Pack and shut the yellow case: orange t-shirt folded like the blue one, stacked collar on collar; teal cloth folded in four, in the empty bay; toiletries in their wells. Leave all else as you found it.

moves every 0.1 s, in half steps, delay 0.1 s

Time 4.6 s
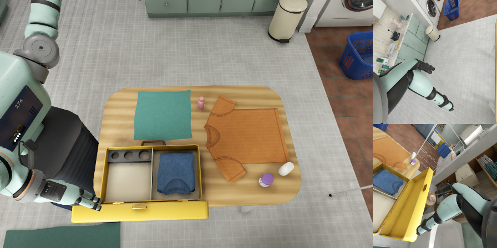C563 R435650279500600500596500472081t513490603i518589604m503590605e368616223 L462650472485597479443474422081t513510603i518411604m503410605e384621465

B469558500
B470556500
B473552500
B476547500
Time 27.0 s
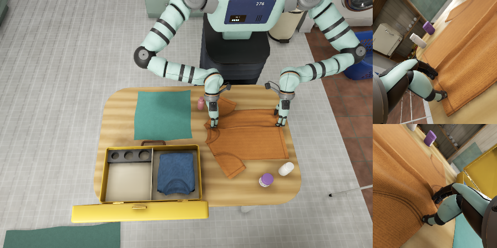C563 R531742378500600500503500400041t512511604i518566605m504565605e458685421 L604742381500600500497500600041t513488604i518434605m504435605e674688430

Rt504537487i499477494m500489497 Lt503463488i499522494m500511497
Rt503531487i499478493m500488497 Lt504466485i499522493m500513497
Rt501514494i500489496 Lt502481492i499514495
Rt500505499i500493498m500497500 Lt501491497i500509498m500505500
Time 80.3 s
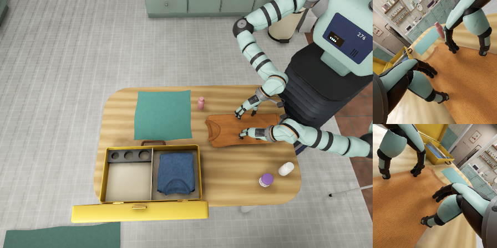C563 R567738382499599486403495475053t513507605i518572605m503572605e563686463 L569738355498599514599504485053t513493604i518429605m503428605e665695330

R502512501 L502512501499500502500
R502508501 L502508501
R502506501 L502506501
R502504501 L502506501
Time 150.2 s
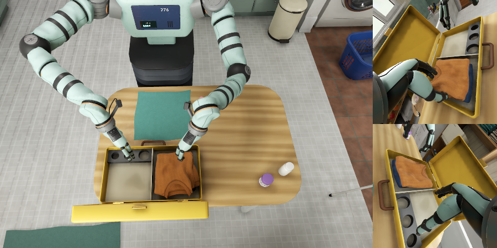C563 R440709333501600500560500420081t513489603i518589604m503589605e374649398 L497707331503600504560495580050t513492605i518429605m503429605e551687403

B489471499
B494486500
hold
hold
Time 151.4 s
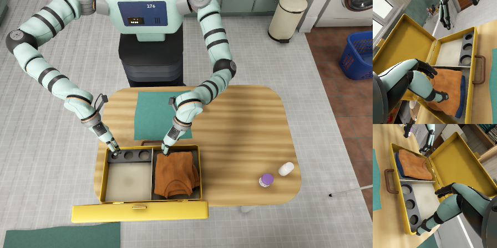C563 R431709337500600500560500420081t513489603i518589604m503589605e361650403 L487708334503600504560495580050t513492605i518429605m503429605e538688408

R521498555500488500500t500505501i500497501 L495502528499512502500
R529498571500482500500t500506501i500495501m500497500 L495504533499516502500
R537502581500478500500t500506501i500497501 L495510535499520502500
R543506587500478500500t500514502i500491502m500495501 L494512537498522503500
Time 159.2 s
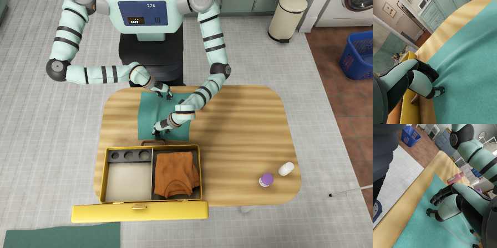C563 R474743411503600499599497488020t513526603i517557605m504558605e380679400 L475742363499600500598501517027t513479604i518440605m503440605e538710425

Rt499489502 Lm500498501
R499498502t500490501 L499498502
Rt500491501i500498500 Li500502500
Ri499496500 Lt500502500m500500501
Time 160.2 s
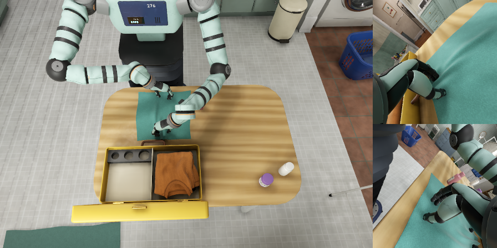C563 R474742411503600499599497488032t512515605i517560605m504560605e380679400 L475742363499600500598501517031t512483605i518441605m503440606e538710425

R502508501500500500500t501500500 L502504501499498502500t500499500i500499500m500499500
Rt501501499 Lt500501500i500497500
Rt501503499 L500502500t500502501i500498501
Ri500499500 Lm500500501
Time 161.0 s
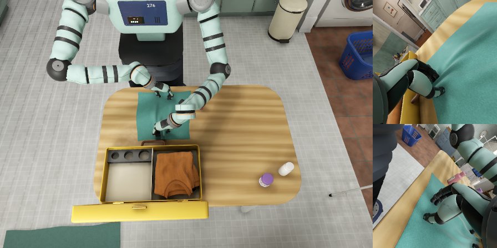C563 R474742411502600500599498488025t512519604i517555605m504559605e381679399 L475743363498600499598502518019t513475603i518445604m504443604e538710425

Rt503527489i499484494m500489497 Lt500496500i500502500
Rt501509497i500493498m500495499 Lt500504502
Rt502502500i502496500m500499501 Lt500505502i500498501m500500501
Rt501499501i502497500m500500501 Lt500505501i500498501
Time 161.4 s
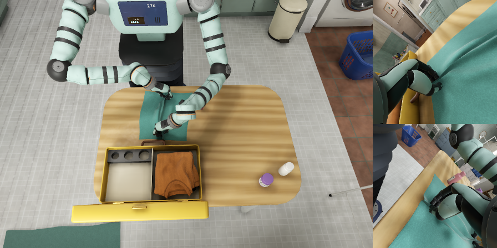C563 R474743411503600500599497488000t513537600i516548602m503550602e381679400 L475743363498600499598502518007t513468602i518449603m504447604e538710425

Rt500497502i501498501 Lt499505501i500498501m500500501
Rt500492503i500503501m500503501 Lt499506502i500496501m500498501
Rt499488504i500508502m500506502 Lt499508502i500495501m500496501
Rt499488503i500510502m500507502 Li500495501
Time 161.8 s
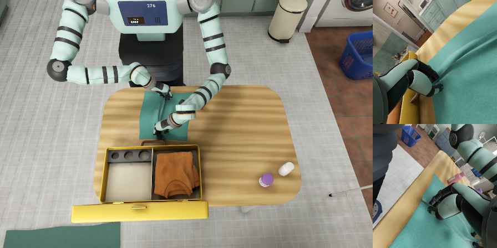C563 R474743411503600500599497488004t513533602i517548603m503551604e381679400 L475743363498600499598502518012t513471603i518447604m504447604e538710425

Rt499487503i501510502m500506502 Lt500508501i500496501m500496501
Rt500488502i501508501m500504501 Lt500508501i500497501
Rt500488502m500503501 Lt500508501
Rt500491502 Lt500505501
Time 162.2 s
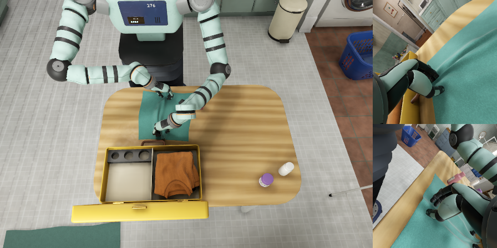C563 R474742411503600500599497488019t513526604i518558605m503557605e381679400 L475742363498600499598502518021t513477604i518443605m504443605e538710425

Rt500500501i500498500m500499500 Lt500497500i500502500m500501500
Rt501510498i499492499m500496499 Lt501488498i500508498m500504499
Rt502518494i499486496m500493497 Lt502480494i500513496m500507498
Rt502520493i499486496m500492498 Lt502480493i500513495m500507497
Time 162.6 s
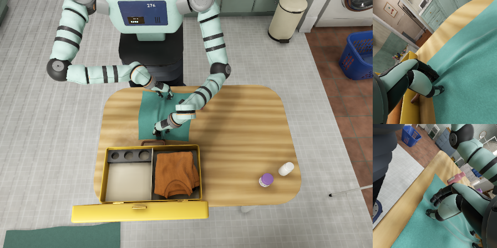C563 R474743411502600500599498488014t513529603i518555605m503556605e381679400 L475743363498600499598502518014t513472603i518448605m504445605e538710425

Rt502518493i499488496m500493498 Lt502483493i499511496m500507498
R499500502t501510496i500493498 Lt501490496i499507498m500504500
Rt501508497i500494498 Lt501493497i499506498m500502500
Rt500504499i500496499m500498500 Lt500495499i500505499m500501500
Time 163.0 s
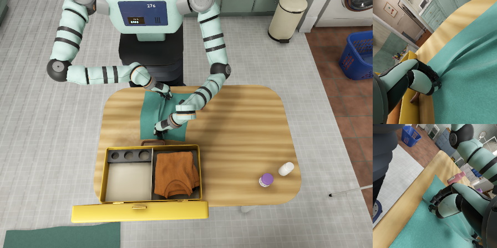C563 R474743411503600499599497488000t514538601i517549603m503551603e381679400 L475743363498600499598502518000t513464601i517452603m503451603e538710425

Rt500501500i500498500m500499500 Lt500498500i500503500
Rt500498501i500500501m500500501 Lt500501501i500501500m500499501
Rt499496502i500501501 Lt500502501i500500501
Rt499496502i500502501 Lt500503501i500499501
Rt499496502m500501501 Lt500503501m500499501
Lt500503501
Li501498501
hold
R501498498t499494501i500503501m500502501 Lt500503501
R502494497501500503500t499491502m500503501 Lt499502502i500499501m500502501
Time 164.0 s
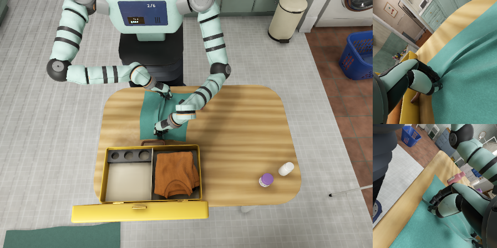C563 R474743411503600499599497488002t513535603i517550604m503550604e380679400 L475743363498600499598502518004t513468603i518452605m503450604e538710425

R504490498t500486502i500508501m500508501 Lt500497499i500502499m500501500
R509490501t500493501i500502500m500503500 Lt501484494i499511496m500505498
R511490502501500503500t500491500i500506500m500506500 Lt503472485i499520490m500510495
R511492502t500498500i500501500m500501500 Lt505468480i498523488m501512494
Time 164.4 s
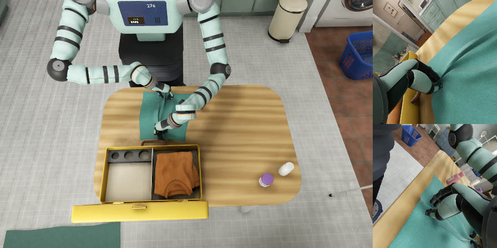C563 R476741411501600500599499487019t513524605i517555605m503556605e383677398 L475743363498600499598502518000t513466603i518454604m503452604e538710425

R509496501t500494500i500506500m500506500
R509500501t500498500i500502500m500501500
R506502502499500502500t500493500i500507500m500506500 Lt505468480i498523487
R503502502t500489500i500511500m500510500
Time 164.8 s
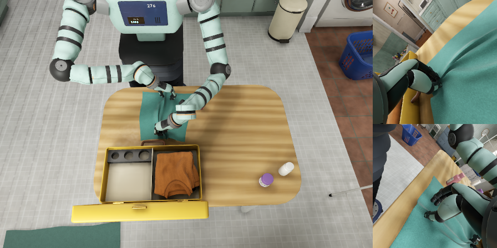C563 R477741411500600500599500487028t513519605i517560605m503560605e385677398 L475743363498600499598502518000t514465603i518455605m505454604e538710425

R501504503t500489500i500511500m500511500 Lm499511495
R499504502
R497504501
R499504502
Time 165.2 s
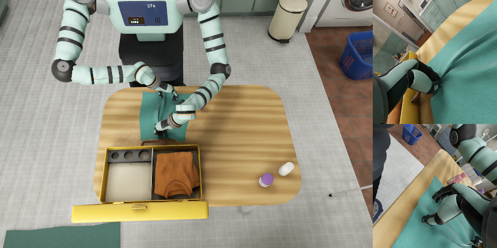C563 R478742411499600500599501487049t512509605i517570605m503570605e386678398 L475743363498600499598502518000t514465603i518455605m505454604e538710425

R499504502
R500506500
Rm500502500
Ri501500500
hold
Ri501501500
Rt501500499m501502501
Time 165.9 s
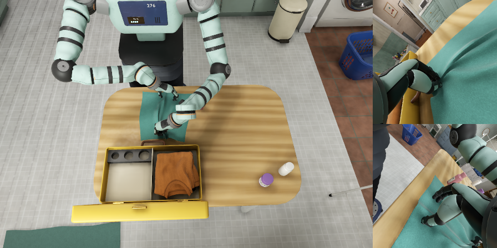C563 R478742411500600500599500487051t513507605i518571605m503571605e386678398 L475743363498600499598502518000t514465603i518455605m505454604e538710425

Rt500502500i500498501m500499501
Rt500508499i500494500m500497500
Rt501523497i499484498m500492499
R496506502t503536490i499475494m500487497
R496506502500500500500t504537486i499472492m500485496
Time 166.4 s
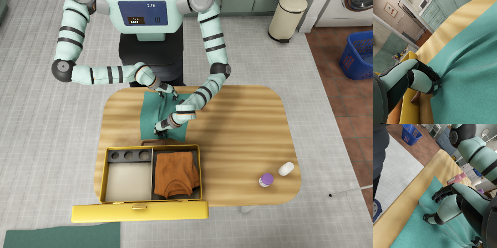C563 R478743411500600500599500487022t513526602i517558604m504563604e386678398 L475743363498600499598502518000t514465603i518455605m505454604e538710425

Rt503523490i500481494m500487497
Rt501509497i500490498m500493500
Rt500502501i500495500m500499502
R499500502t498491504i500503502m500503503
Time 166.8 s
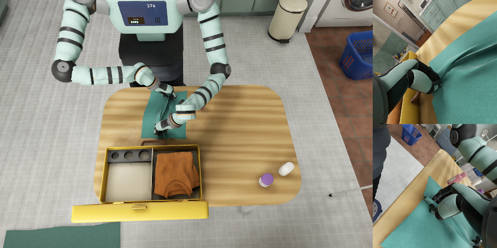C563 R478743411500600500599499487002t515537599i517550603m504553603e385679399 L475743363498600499598502518000t514465603i518455605m505454604e538710425

Rt498484505i501508503m500505503
Ri501506502m500503502
R499502502501500498500t499490503i501507503 Lt504467479
Rt499497501i500502501m500499501
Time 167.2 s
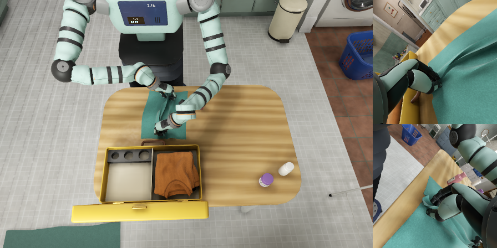C563 R478743411501600500599499487016t513526603i518553604m504555604e385679399 L475743363498600499598502518000t514465603i518455605m505454604e538710425

Rt500504500i500498500m500499500
Rt502517495i499490497m500495498
Rt504529487i499482492m500491496
Rt505532482i499479490m500488495
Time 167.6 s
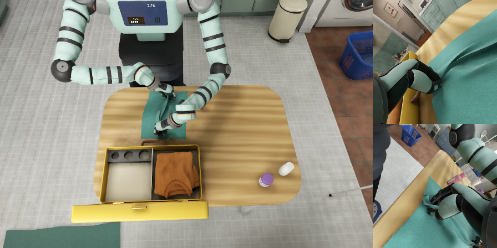C563 R478743411501600500599499487004t514534602i517549604m504553604e385679399 L475743363498600499598502518000t514465603i518455605m505454604e538710425

Rt504527484
R499502502498500499500i499482491
Ri499481491m501491497
R499502502t504528483i499480490m501490496
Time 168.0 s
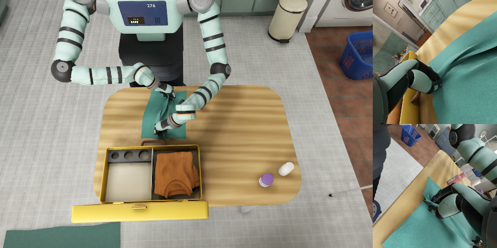C563 R478743411502600500599498487001t514536602i518548603m503550603e385679399 L475743363498600499598502518000t514465603i518455605m505454604e538710425

hold
Ri498479490m501490496
hold
Rt504529483
Rt504529482i498478489m500490495
R499502502t504530482 L501498503
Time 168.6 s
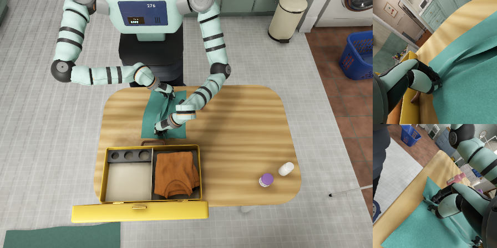C563 R478743411502600499599498487000t515536602i518548604m505549604e385679399 L475743363498600499598502518000t514465603i518455605m505454604e538710425

R498498503m500489495 L501494503
R499494504 L500490500
Rt503530481i498477488 L499490502
R499494504m499490495 L501492503
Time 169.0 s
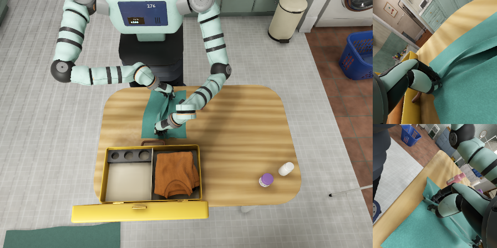C563 R478742411502600500599498487000t515536602i519549605m505547604e385679399 L475742363498600500598502518000t514465603i518454605m505454604e538710425

R499484504499500502500i498476488 L501484503499500502500
R501476503501500503500 L503474502501500503500
R502470501501500503500 L508468503501500503500i498524486
R500468500499500504500t504531480m501490495 L509466501501500503500
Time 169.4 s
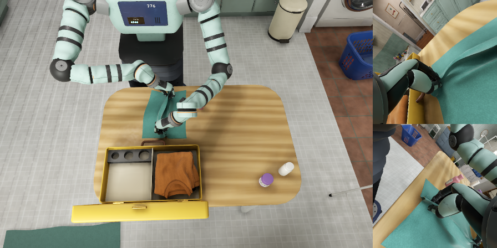C563 R478739411501600500599499487000t514536602i517549605m503547604e385677398 L476738363497600500598503518000t514465603i518455605m505454604e540709424

R501468503i499476487 L509464501501500503500
R501468503501500503500 L508466503501500503500m499512494
R502466501 L509466501
R503466502 L508466503t505466479
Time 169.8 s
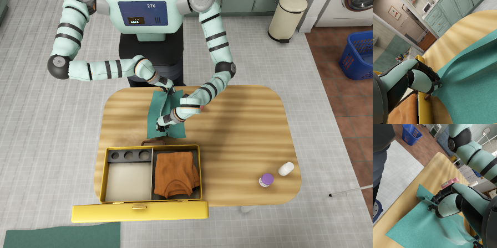C563 R478732411498600500599502487000t514536602i517549605m505547604e386671396 L478731363495600500598505518000t514465603i517455605m502456604e543706423

R503468502 L508466503499500502500i498524487
R503468502499500502500 L511466502i498525486
R505468503 L511466502t505467479
R508468503502500501500 L511466502502500501500
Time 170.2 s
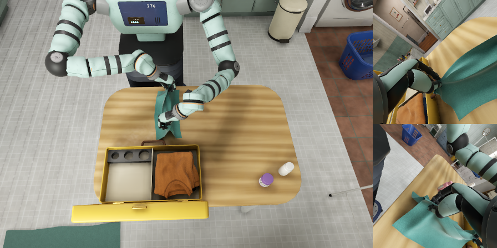C563 R479725411497600499599502487000t514536602i518549605m505547604e388665395 L480724363494600499598506518000t514464603i518455605m502458603e546703422

R506470502 L509470501
R506474502 L509472501e503492495
R503480502499500502500 L506478502499500502500
R502486504 L503484502
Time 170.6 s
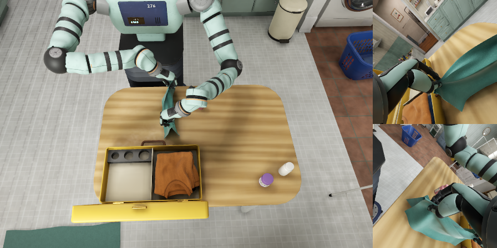C563 R481719411497600500599503487000t514536602i518549605m505547604e390659394 L482717363493600499598507518000t514464603i518455605m502458603e548700421

R501492503
hold
hold
hold
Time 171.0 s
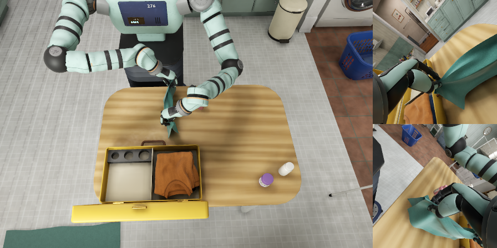C563 R481718411496600500599504487000t514536602i518549605m505547604e390658394 L483716363493600499598507518000t514464603i518455605m502458603e549700420

hold
hold
hold
hold
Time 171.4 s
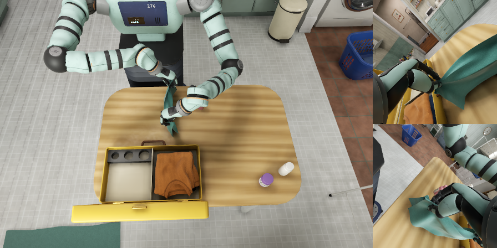C563 R481719411496600500599504487000t514536602i518549605m505547604e390658394 L483716363493600499598507518000t514464603i518455605m502458603e549700420

hold
hold
hold
hold
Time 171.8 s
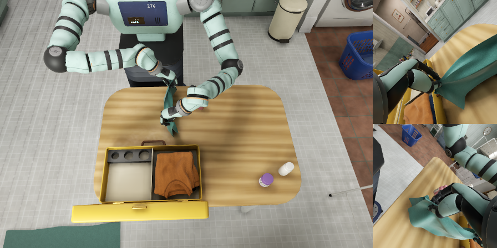C563 R481719411496600500599504487000t514536602i518549605m505547604e390658394 L483717363493600499598507518000t514464603i518455605m502458603e549700420

R493496503499500497500 L493496503501500498500
R489494502 L487494501501500496500
R482494502501500496500 L480494501499500494500
R476496500500500493500 L474494502499500494500
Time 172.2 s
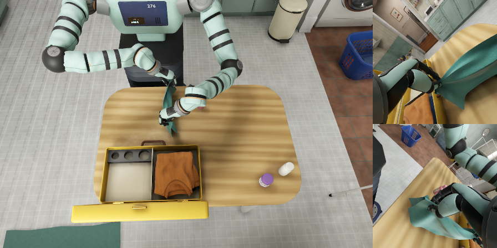C563 R480718411498600499599502487000t514536602i518549605m505547604e389658394 L481716363495600500598505518000t514464603i518455605m502458603e548699419

R473498501500500493500 L472496503500500493500
R472500503501500491500 L470502501501500491500
R470506501501500491500 L468504500500500490500
R470508501500500493500 L470508501500500490500
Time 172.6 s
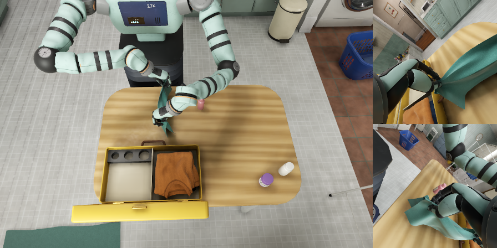C563 R474718411505600500599495487000t514536602i518549605m505547604e380661396 L475717363501600500598499518000t514464603i518455605m502458603e544697416

R473510501500500493500 L472510503498500492500
R474512502501500491500 L472512503500500493500
R474514502500500490500 L473514501500500493500
R474514502498500492500 L473514501498500492500
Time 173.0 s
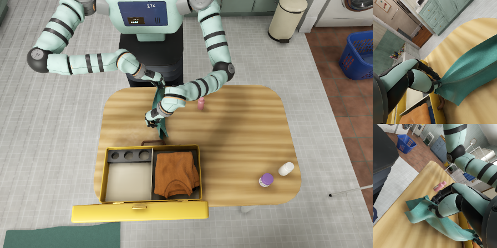C563 R468721411511599500599489487000t514536602i518549605m505547604e370666400 L469720363508600500598492518000t514464603i518455605m502458603e539697413

R477516501500500493500 L474516502500500490500
R477516501501500491500 L477516501501500491500
R477518501501500491500 L479518503500500493500
R480518501500500493500 L479518503498500492500
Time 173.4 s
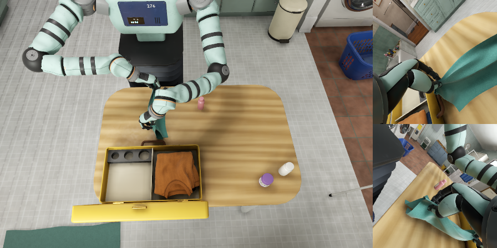C563 R463725410518598500598482487000t514536602i518549605m505547604e362671404 L463724363515599501597486518000t514464603i518455605m502458603e533696411

R482518502498500492500 L480518501498500492500
R482520502500500493500 L480520501500500493500
R482520502500500493500 L480520501500500493500
R483520500501500491500 L482520502498500492500e468506500
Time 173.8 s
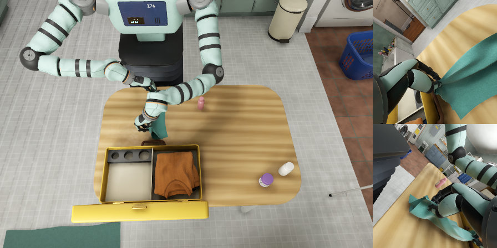C563 R459730410524597500596476487000t514536602i518549605m505547604e356675409 L459729363521598501596479518000t514464603i518455605m502458603e528696410

R484522502501500491500 L482522502498500492500
R484522502498500492500 L482522502500500493500
R483522500500502493500 L482520502500500493500
R484520502500500493500 L482520502500500493500
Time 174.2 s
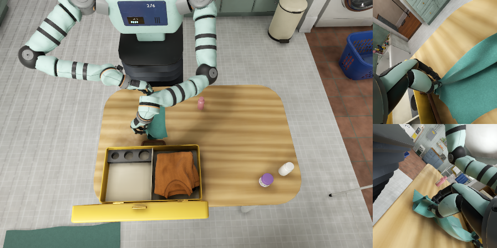C563 R455735410531595500594470487000t514536602i518549605m505547604e351678414 L455735363527596501595473518000t514464603i518455605m502458603e521697410

R484518502499500494500 L484518502499500494500
R484514502499500494500 L486516503498500496500
R491510503501500496500 L489512502498500496500
R493506503 L492506502499500497500
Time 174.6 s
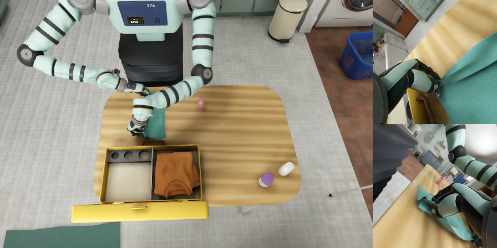C563 R451740410535594501593465487000t514536602i518549605m505547604e347679418 L451740363532595500593469518000t514464603i518455605m502458603e515697410

R496502502500500500500 L496502502
hold
hold
hold
hold
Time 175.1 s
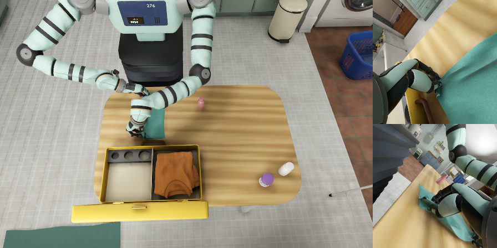C563 R451740410535593501593465487000t514536602i518549605m505547604e347679418 L450740363532595500593468518000t514464603i518455605m502458603e514697410

R503498502
R506498502 L503496502
hold
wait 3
R498498503t503528483i499477489m499491496 L502498501t504469481i498523487m502507496
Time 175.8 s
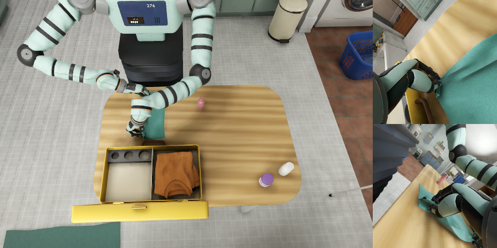C563 R451741410536593501593465487000t514536602i518549605m505547604e347679418 L450740363532595500593468518000t514464603i518455605m502458603e515697410

R496498502t501515493i499487495m499496498 L499498502t502482492i499514494m502502499
R493500503t499497501i500499500m499503501 L494498501t500502500i500498499m502493502
R492500502t499492502i501502500m500504501 L492500502t499505501i499497500m501494502
R489498502t499485502i501508500m500509501 L491498503t497512501i497492500m501488502
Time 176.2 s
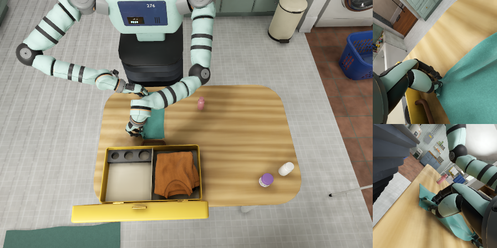C563 R450741410536593501593465487002t514535603i517549605m503549604e347679419 L449741362532595500593468518000t515465603i521453605m503455604e514697410

R486498503t499491502i501504501m500503501 L489496502t498509501i497495500m501493501
R484496502t500491500i500507500m500506500 L486494503t499509500i499493500m501492500
R484492502t500498500i500502500m500502500 L486492503t500502500i500498500m500499500
R484490502t500493500i500507500m500507500 L487490501t500506500i500494500m500495500
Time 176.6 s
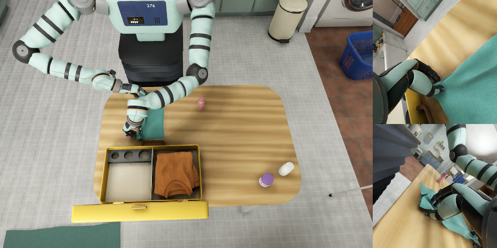C563 R446741410536593501593465487020t513523605i518555605m503555605e345676419 L446741362532595500593468518017t512475604i517446605m504445605e511697409

R484488502501500503500t500499500i500502500m500502500 L487486501499500504500t500503500i500497500m500498500
R489482502500500507500t500494500i500506500m500506500 L491482503500500507500t500508500i500492500m500492500
R492480502499500509500t500499500i500501500m500501500 L495480504499500509500t500502500i500498500m500498500
R496476502499500512500t500493500i500506500m500506500 L499476502499500512500t500507500i500494500m500493500
